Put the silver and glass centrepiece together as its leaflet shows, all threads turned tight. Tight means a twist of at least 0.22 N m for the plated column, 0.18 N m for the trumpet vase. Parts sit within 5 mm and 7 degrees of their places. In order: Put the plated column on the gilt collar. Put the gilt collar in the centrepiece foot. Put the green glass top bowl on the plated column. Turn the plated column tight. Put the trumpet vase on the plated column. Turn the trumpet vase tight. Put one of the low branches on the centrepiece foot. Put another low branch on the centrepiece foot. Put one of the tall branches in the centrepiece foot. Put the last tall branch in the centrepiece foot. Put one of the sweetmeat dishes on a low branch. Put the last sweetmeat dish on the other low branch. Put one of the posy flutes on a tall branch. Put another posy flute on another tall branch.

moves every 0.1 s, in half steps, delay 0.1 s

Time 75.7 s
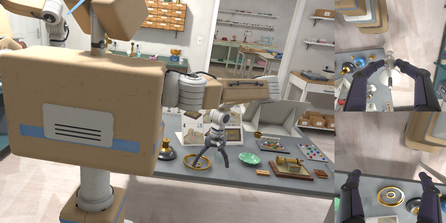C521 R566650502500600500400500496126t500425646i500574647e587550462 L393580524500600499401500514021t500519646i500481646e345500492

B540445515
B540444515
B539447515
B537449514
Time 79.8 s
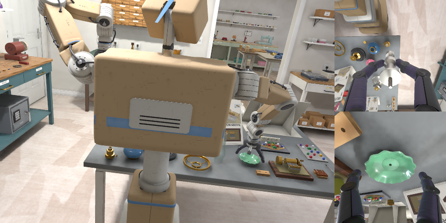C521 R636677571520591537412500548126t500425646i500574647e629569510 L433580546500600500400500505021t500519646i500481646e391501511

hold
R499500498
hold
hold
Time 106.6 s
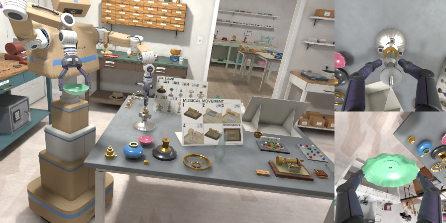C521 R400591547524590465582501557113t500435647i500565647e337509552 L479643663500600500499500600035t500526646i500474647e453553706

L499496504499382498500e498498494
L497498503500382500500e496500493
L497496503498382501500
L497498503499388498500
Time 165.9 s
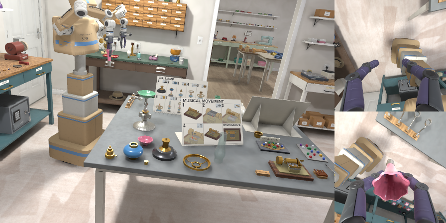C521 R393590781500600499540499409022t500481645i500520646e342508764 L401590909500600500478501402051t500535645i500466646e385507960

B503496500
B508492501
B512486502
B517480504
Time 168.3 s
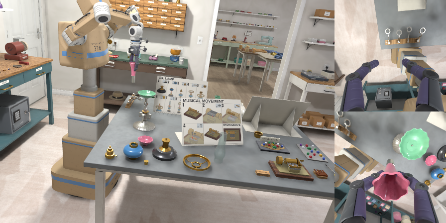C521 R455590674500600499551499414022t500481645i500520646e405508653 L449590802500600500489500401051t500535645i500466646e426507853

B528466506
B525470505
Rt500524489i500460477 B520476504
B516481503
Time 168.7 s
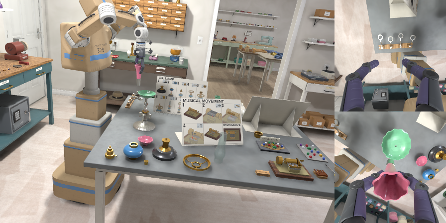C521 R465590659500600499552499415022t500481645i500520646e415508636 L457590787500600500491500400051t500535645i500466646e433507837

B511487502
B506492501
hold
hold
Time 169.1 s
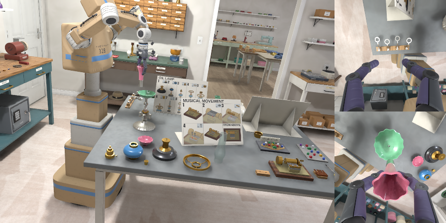C521 R469590654500600499552499415022t500481645i500519646e420508630 L460590782500600501491501400051t500535645i500466646e436507831

hold
hold
hold
hold
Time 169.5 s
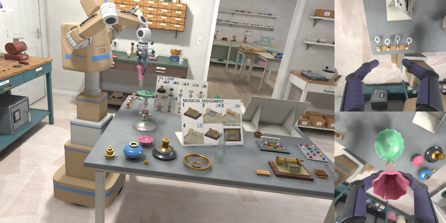C521 R468590655500600499552499415022t500481645i500519646e420508630 L460590783500600500492500400051t500535645i500466646e436507830

hold
hold
R515510514
R534524530
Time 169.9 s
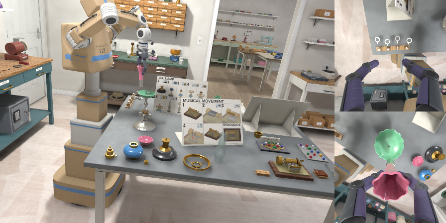C521 R469590655501600499552499415022t500481645i500519646e420508630 L459590783500600500491500400051t500535645i500466646e436507830

R547536538500502500500
R549542540499502498500
R531538526
R507530508
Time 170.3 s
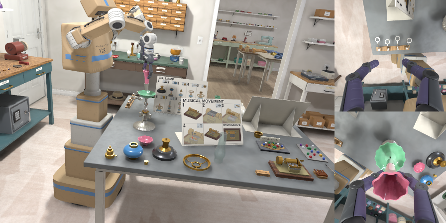C521 R479599663500600499552499414022t500481645i500519646e428514640 L460590783500600500491500400051t500535645i500466646e436507830

R496520499
R495514497
hold
hold
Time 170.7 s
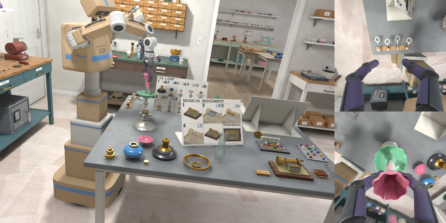C521 R479603663501600499552499414022t500481645i500519646e430518641 L459590783500600500491500400051t500535645i500466646e436507830

hold
hold
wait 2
R495498497
hold
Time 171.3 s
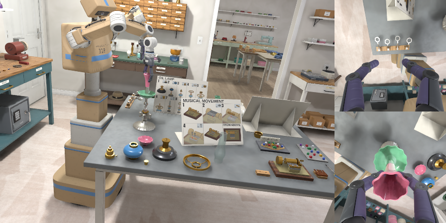C521 R479603663501600499552499414022t500481645i500519646e430518641 L460590783500600500491500400051t500535645i500466646e436507830

hold
hold
R497502497
R496508495501500502500
R497510497
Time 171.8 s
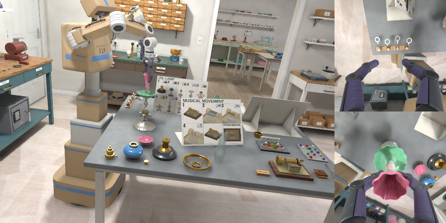C521 R479604663501600499552499414022t500481645i500519646e430518640 L460590783500600500491500400051t500535645i500466646e436507830

R496510499
R496508499
R496506499
R498506499
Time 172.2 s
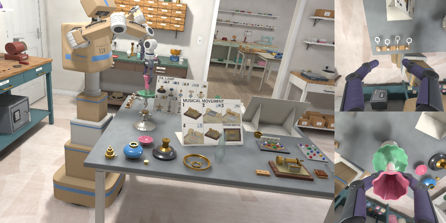C521 R479606663500600499552499414022t500481645i500519646e430520640 L460590783500600500491500400051t500535645i500466646e436507830

R498508499
R496506499
hold
hold
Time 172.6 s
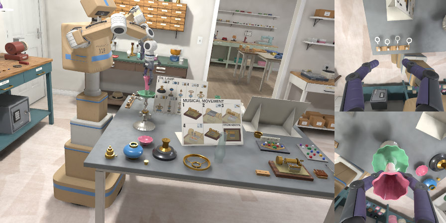C521 R479608663500600499552499414022t500481645i500519646e431521640 L460590783500600500491500400051t500535645i500466646e436507830

R494498495
R494498495500508500500
R495498497502548499500
R495498497502592499500
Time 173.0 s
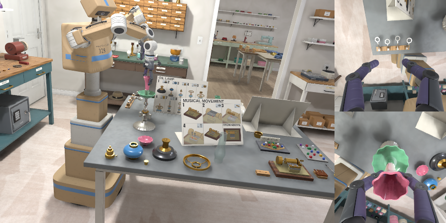C521 R479608663500600499547499412022t500481645i500519646e431521640 L460590783500600500491500400051t500535645i500466646e436507830

R494498495500614500500
R494498495500618500500e504510501
R495498497500618500500e501502504
R495498497500618500500e502502506
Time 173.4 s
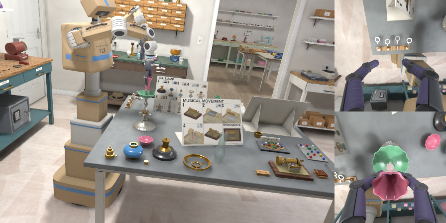C521 R479608663500600500469500405022t500481645i500519646e432524638 L460590783500600500491500400051t500535645i500466646e436507830

R495498497500622500500
R495498497500620500500e503504503
R495498497500620500500e502500506
R495498497500618500500e504504505
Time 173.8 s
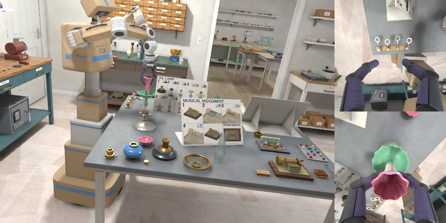C521 R479608663500600500407500462022t500480645i500519646e432524638 L460590783500600500491500400051t500535645i500466646e436507830

R495498497500618500500e502502506
R495498497500620500500e502500506
R495498497500622500500e504504507
R495498497502620501500e503504503
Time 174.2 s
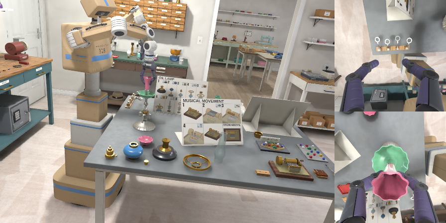C521 R479609663501600500411501546022t500481645i500519646e432524638 L460590783500600500492500400051t500535645i500466646e436507830

R495498497502618499500e502498506
R495496497500620500500
R495496497500618500500e504506505
R497498497502622499500e502500506
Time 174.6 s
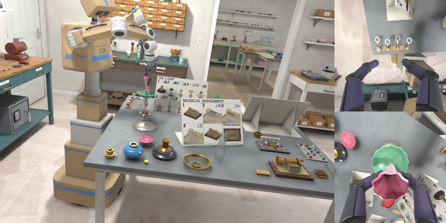C521 R479609663500600500476500597022t500481645i500519646e432524638 L460590783500600500491500400051t500535645i500466646e436507830

R497498497502620499500e502498506
R497496497500620500500e504504505
R497498497501620502500e504506505
R497498497502620499500e502498506
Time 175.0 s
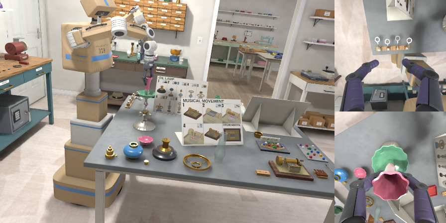C521 R479609663500600500559500581022t500481645i500519646e432524638 L460590783500600500491500400051t500535645i500466646e436507830

R497496497500620500500
R495496497500618500500e503506503
R495498497500618500500
R497498497500610500500e504514499
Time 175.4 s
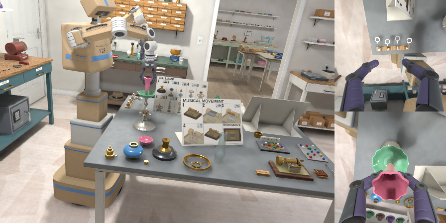C521 R479609663500600500600500508022t500481645i500519646e432525638 L460590783500600500491500400051t500535645i500466646e436507830

R496496495500572500500
hold
hold
R494498495499500498500
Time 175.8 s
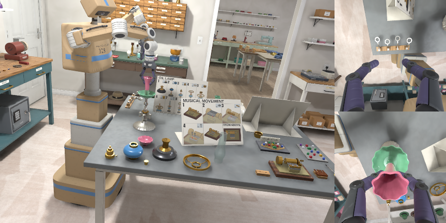C521 R479609663500600500594500466022t500481645i500519646e433526638 L460590783500600500491500400051t500535645i500466646e436507830

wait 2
Rt500520492i500469484
Rt500507498i500489496
Rt500499500i500501500
Rt500497500i500503500
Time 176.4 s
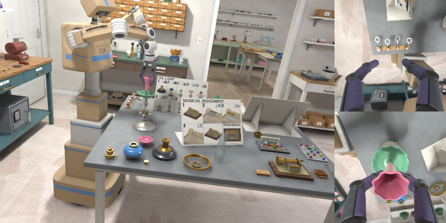C521 R479609663500600500594500466024t500480646i500520646e432526637 L460590783500600500491500400051t500535645i500466646e436507830

Rt500495500i500504500
Rt500493500i500506500
hold
hold
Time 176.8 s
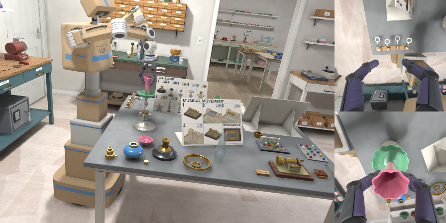C521 R479609662500600500594500466036t500473646i500526646e432526637 L460590783500600500491500400051t500535645i500466646e436507830

R498498501502492499500
R498498501500452500500
R496498499500406500500
R496496499500382500500e496478514
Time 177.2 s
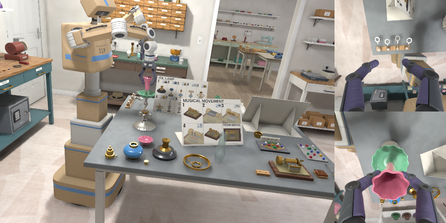C521 R479609663500600500599500488040t500472646i500528646e432526637 L460590783500600500492500400051t500535645i500466646e436507830

R496496499500380500500
R496498499500380500500
R498498499500378500500
R498496499502378499500
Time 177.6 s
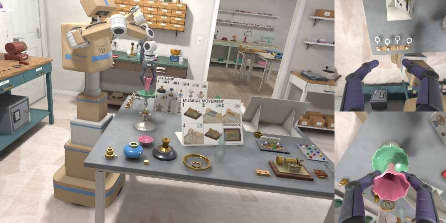C521 R479609663500600500573500569040t500472646i500528646e431522639 L460590783500600500491500400051t500535645i500466646e436507830

R498498499502378499500e499496504
R496498499499378498500e502504501
R496498499499382498500e506508505
R495498497500378500500
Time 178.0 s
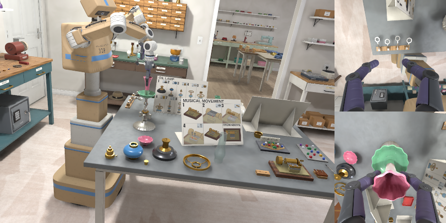C521 R479609663500600500494500600040t500472646i500528646e430520640 L460590783500600500491500400051t500535645i500466646e436507830

R498498499500378500500e502502506
R498496499499378498500e503504503
R496498499499378498500e505508503
R496498499500380500500
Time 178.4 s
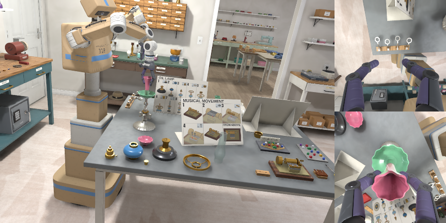C521 R479609663500600500419500559040t500472646i500528646e430520640 L460590783500600500491500400051t500535645i500466646e436507830

R496498499500380500500e502502506
R498496499499378498500e506506505
R497498497499378498500e504506501
R497498497500380500500e503504503
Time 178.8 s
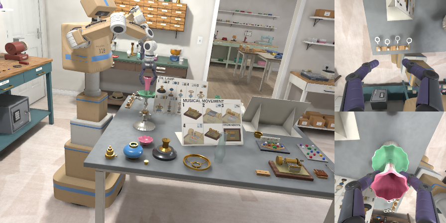C521 R479609663500600500403500476040t500472646i500528646e430520640 L460590783500600500491500400051t500535645i500466646e436507830

R496498499500380500500
R496498499499380498500e501502504
R496496499499378498500e502506499
R496498499500380500500e504508501
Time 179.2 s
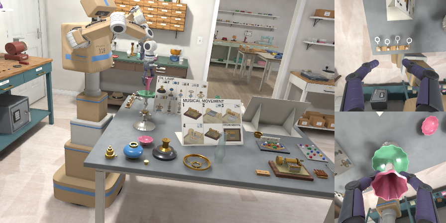C521 R479609663500600500457500410040t500472646i500528646e430519640 L460590783500600500491500400051t500535645i500466646e436507830

R498498499500380500500
R498498499500380500500
R498498499500388500500
R496496499500428500500
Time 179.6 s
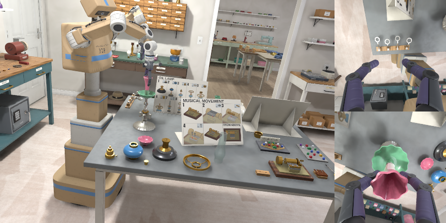C521 R479609663500600500541500409040t500472646i500528646e430518641 L460590783500600500492500400051t500535645i500466646e436507830

hold
R498498499
hold
Rt500505500i500495500
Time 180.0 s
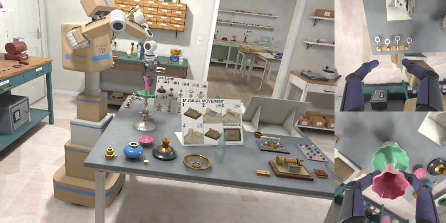C521 R479609663500600500559500420040t500472646i500528646e429516642 L460590783500600500491500400051t500535645i500466646e436507830

Rt500511500i500488500
R495498497502502499500t500511500
Rt500502499i500497499
R497498497t500509496i500486494
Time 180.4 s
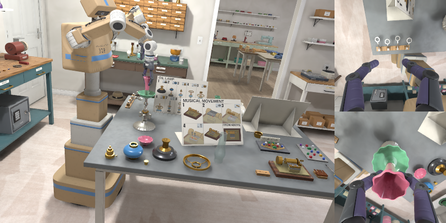C521 R479609663500600501559500419026t500479647i500521647e429516642 L460590783500600500491500400051t500535645i500466646e436507830

Rt500520491i500471486
R498496499500508500500t500526487i500464480
R498496499500546500500
R498496499500590500500t500527487i500464480
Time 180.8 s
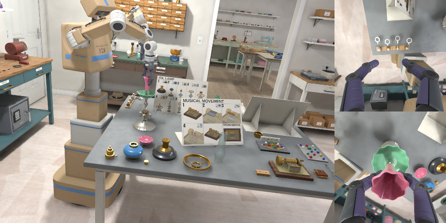C521 R479609663500600501554501416022t500480645i500518645e429517642 L460590783500600500491500400051t500535645i500466646e436507830

R498496499500612500500
R497496497500616500500
R497496497500618500500
R497496497500622500500
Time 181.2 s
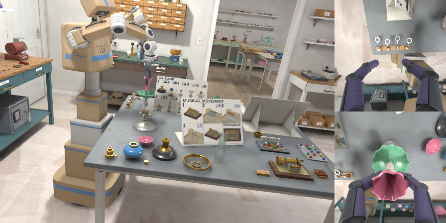C521 R479609663500600501478501402022t500480645i500518645e431521639 L460590783500600500492500400051t500535645i500466646e436507830

R497496497500620500500
R497496497500618500500e505512503
R497496497500618500500e502502506
R497496497500618500500e502498508
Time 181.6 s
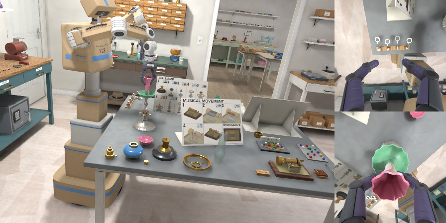C521 R479609663500600501412501453022t500480645i500519645e432524637 L460590783500600500492500400051t500535645i500466646e436507830

R496496495500618500500e502500506
R496496495501620502500e504504505
R496496495501618502500e502502506
R496496495500620500500
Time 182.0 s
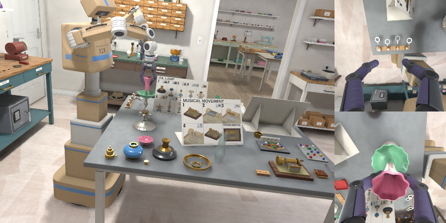C521 R479609663500600501407500537022t500480645i500519645e432524638 L460590783500600500491500400051t500535645i500466646e436507830

R494496495500618500500e503504503
R494496495500620500500e502498506
R494496495501618502500e500496506
R494496495501620502500
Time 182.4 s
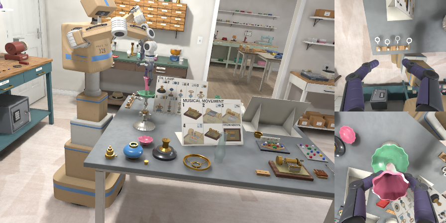C521 R479609663501600500467500594022t500481645i500519646e432525637 L460590783500600500491500400051t500535645i500466646e436506830

R494496495500618500500e502500506
R495496497500620500500e500496506
R495496497500616500500e502500506
R495496497501616502500e504506507
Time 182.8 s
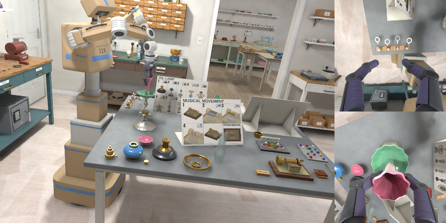C521 R479609663501600500550499587022t500481645i500519646e432524637 L460590783500600500491500400051t500535645i500466646e436507830

R495496497501618502500e502502506
R495496497500618500500e501500504
R496496499500620500500e501500504
R496496499502612499500
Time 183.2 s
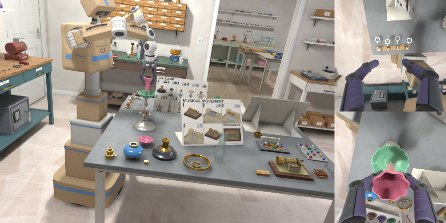C521 R479609663500600500598500520022t500481645i500519646e432525638 L460590783500600500492500400051t500535645i500466646e436507830

R496496499502570499500
R497496497500528500500
hold
hold
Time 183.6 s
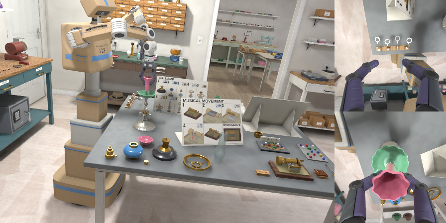C521 R479609663500600501597500477022t500480645i500519646e432526637 L460590783500600500492500400051t500535645i500466646e436506830

Rt500520492i500471487
Rt500507498i500489497
Rt500499500i500501500
Rt500497500i500503500
R496498499t500496500i500505500
Rt500494500i500507500
